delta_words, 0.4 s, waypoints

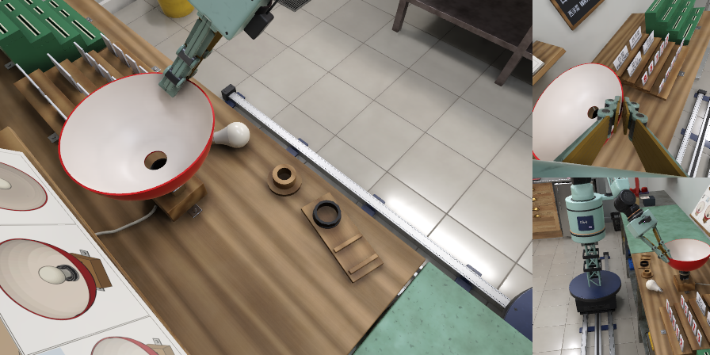R -191 461 468, -66 75 -8, 31 36 88, 6. Camera 670, -6 86 50, 100 7 0

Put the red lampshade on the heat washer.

R down 2 near 1 tipaway 0 close 6
